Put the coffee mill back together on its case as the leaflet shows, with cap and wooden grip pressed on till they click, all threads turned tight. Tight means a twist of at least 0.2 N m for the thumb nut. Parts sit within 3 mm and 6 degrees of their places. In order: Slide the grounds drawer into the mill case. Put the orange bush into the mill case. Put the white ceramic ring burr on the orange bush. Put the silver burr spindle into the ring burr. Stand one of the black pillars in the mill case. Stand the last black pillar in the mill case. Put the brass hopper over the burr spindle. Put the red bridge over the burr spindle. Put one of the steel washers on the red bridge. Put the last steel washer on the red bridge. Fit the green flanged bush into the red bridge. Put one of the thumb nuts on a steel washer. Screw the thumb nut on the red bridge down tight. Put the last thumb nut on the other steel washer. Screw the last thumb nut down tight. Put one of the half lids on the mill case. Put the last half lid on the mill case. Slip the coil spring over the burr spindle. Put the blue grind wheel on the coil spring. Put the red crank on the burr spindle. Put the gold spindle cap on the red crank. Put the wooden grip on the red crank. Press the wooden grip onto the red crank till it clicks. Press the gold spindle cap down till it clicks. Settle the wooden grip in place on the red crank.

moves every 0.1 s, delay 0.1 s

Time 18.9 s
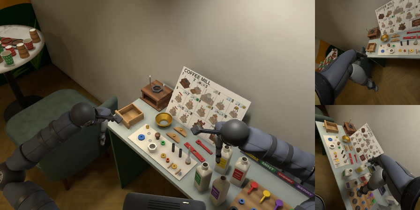C544 R547687386500600500514500599096t515488623i521606624m504606625r487607622l472604602e615664331 L447693409500600500486500401096t515512623i521394624m504394625r487393622l472396602e379684356

hold
R500498500 L500498500
R500492500e500492500 L500492500e500492500
R500484500e500483500 L500484500e500483500
R500477499e500478500 L500477499e500478500
R500473499e499477500 L500473499e501477501
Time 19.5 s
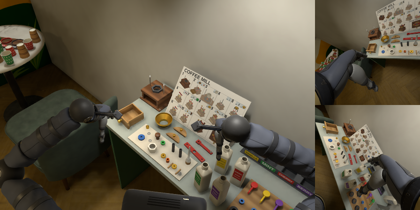C544 R547682387500600500514500599096t515488623i521606624m504606625r487607622l472604602e615661331 L447688409500600500486500401096t515512623i521394624m504394625r487393622l472396602e379680356

R500475500e499478500 L500475500e501478501
R500480500e500479500 L500479500e500480500
R500481500e500480500 L500481500e500480500
R500479500e500480500 L500480500e500479500
R500480500e500480500 L500480500e500480500
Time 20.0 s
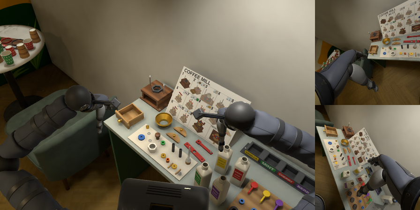C544 R547670386500600500514500599096t515488623i521606624m504606625r487607622l472604602e615649331 L447675409500600500486500401096t515512623i521394624m504394625r487393622l472396602e380669356

R500480499e500480500 L500479500e500480500
R500482500e501481500 L500482500e499481499
R500488500e502484500 L500489500e498484498
hold
hold
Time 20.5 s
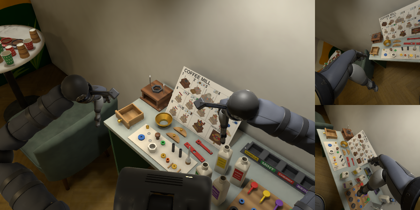C544 R547661386500600500514500599096t515488623i521606624m504606625r487607622l472604602e615639331 L447667409500600500486500401096t515512623i521394624m504394625r487393622l472396602e379658356

L500500500
hold
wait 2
Li501500500r500505501
Lm501500500r500528499l501515506
Li502500500m502500500r501560478l505546502
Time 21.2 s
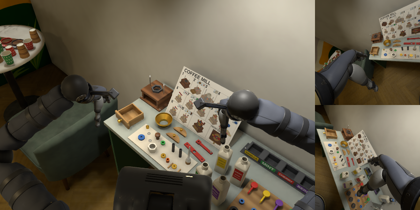C544 R547662386500600500514500599096t515488623i521606624m504606625r487607622l472604602e615638331 L447667409500600500486500401096t515512623i521394624m504394625r488394622l472396602e379658356

Lr502559452l507563477
Lr504534448l506547454
Ll503519458
Ll500500480
Ll500498494
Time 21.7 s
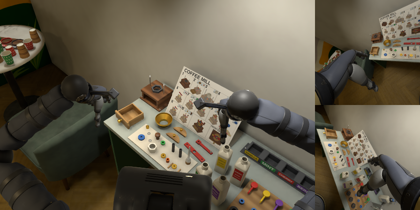C544 R547662386500600500514500599096t515488623i521606624m504606625r487607622l472604602e615638331 L447667409500600500486500401096t515512623i523394624m506394625r490460570l479462567e379658356

Lr500500499l500499497 B500500502
Lr500500499l501500498 B500500510
B500500523
R499500500 B500500538
L497500499 B500500550
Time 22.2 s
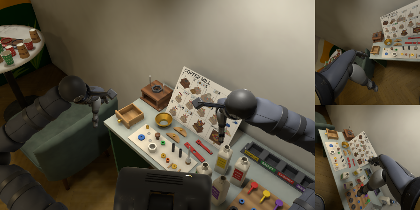C544 R545662388500600500511500599096t515488623i521606624m504606625r487607622l472604602e613638335 L444667408500600500489500401096t515512623i523394624m506394625r490460566l479461560e377658352

R497500500 B500500560
B500500567
R499499500 B500500573
L500499499 B500500576
B500500576
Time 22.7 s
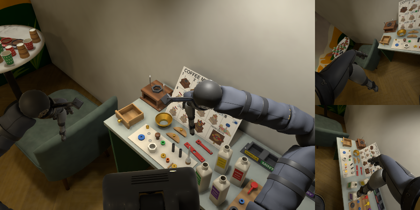C544 R518662396500600500489500599096t515488623i521606624m504606625r487607622l472604602e598638360 L415667392500600500511500401096t515512623i523394624m506394625r490460566l479461560e364658323

B500500574
R500500499 B500500569
B500500562
L501500500 B500500552
B500500541
